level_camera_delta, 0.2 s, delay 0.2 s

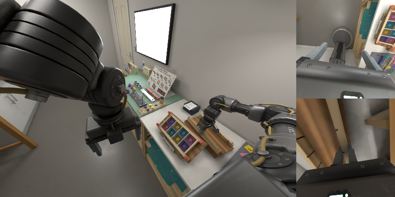R 406 654 445, 0 100 0, -94 0 -34, 15. L -90 301 164, 0 100 0, 91 0 40, 110. Base. Camera 1585, 0 60 80, 100 0 0

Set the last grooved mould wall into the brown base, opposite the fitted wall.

R500510500500500500485 L500500500 B500500500
